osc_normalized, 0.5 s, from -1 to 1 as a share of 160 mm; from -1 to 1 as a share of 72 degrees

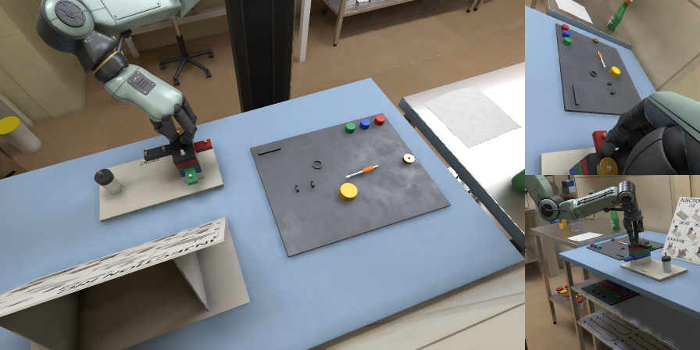R 571 -51 131, 1 0 -100, 20 98 0, 29, tips 19 32 148, 31 79 150, 8 80 150, -14 48 79. Base. Camera 936 246 600, -51 -14 -85, -20 98 -4

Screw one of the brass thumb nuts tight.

[0.004, -0.002, 0.005, 0.003, 0.001, 0.081, 0.50, 0.000, 0.000, 0.000, 0.000, 0.000, 0.000, 0.000, 0.000, 0.000, 0.000, 0.000, 0.000, 0.000, 0.000, 0.000]
